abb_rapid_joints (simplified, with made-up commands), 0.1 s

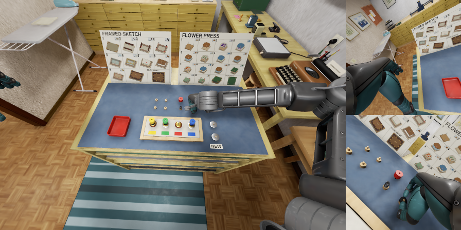R joints 109 62 -125 119 -130 62 -94, 535 -285 880, 0 0 -100, 97 -26 0, 7, tips 18 31 106, 18 61 109, 6 44 64, -10 42 57. L joints 99 53 -61 98 75 -98 40, 560 272 1213, 0 0 -100, -100 0 0, 96, tips 15 12 123, 21 -106 124, 4 -106 125, -13 -107 122. Torso joints 520. Base. Head -24 58. Camera 223 -28 1430, 49 -22 -85, -41 -91 0
T_ROB_R: MoveAbsJ [109.3,61.9,-124.9,118.5,-130.0,61.6,-94.3], v10, fine, tool0;
T_ROB_R: g_MoveTo 6.9;
T_ROB_R: Set_thumb [17.5,30.9,106.2];
T_ROB_R: Set_index [18.1,61.3,108.6];
T_ROB_R: Set_middle [6.3,44.2,64.2];
T_ROB_R: Set_ring [-9.7,41.9,57.5];
T_ROB_L: MoveAbsJ [99.3,52.8,-61.4,98.3,74.6,-98.0,40.4], v10, fine, tool0;
T_ROB_L: g_MoveTo 96.0;
T_ROB_L: Set_thumb [15.1,12.0,123.1];
T_ROB_L: Set_index [21.1,-105.7,124.2];
T_ROB_L: Set_middle [4.0,-106.2,125.3];
T_ROB_L: Set_ring [-12.5,-106.9,121.5];
Set_torso [520.2];
Set_base [0.0,0.0,0.0];
Set_head [-24.1,57.9];

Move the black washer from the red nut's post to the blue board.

T_ROB_R: MoveAbsJ [110.0,62.2,-124.5,118.8,-129.1,62.1,-95.0], v30, fine, tool0;
T_ROB_R: g_MoveTo 14.5;
T_ROB_R: Set_thumb [17.5,24.9,106.2];
T_ROB_R: Set_index [17.1,67.3,107.6];
T_ROB_R: Set_middle [6.4,44.3,64.2];
T_ROB_R: Set_ring [-9.7,41.1,58.2];
Set_base [-0.1,0.1,0.0];
